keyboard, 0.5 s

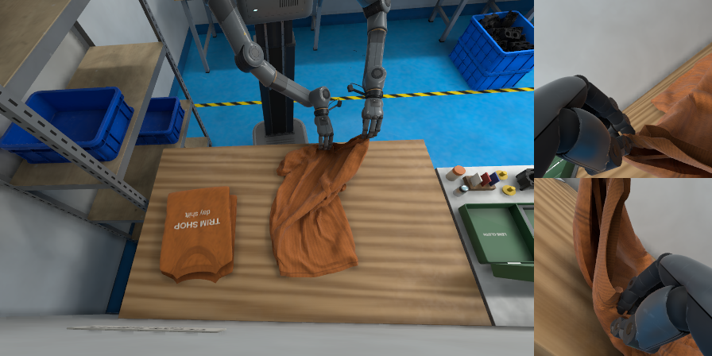R 200 920 660, 2 93 -36, 5 -36 -93, 0, tips 17 42 122, 25 58 125, 6 57 124, -13 55 121. L 329 789 615, -8 86 -50, 10 51 86, 0, tips 17 -48 120, 25 -60 125, 6 -59 125, -13 -52 121. Base. Camera 957, -7 87 48, 100 8 0

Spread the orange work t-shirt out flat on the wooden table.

R> a14 r25 w6 i3 e1 z22 thumb 0 -13 0 index 1 12 -1 middle 0 12 0 ring -1 11 0
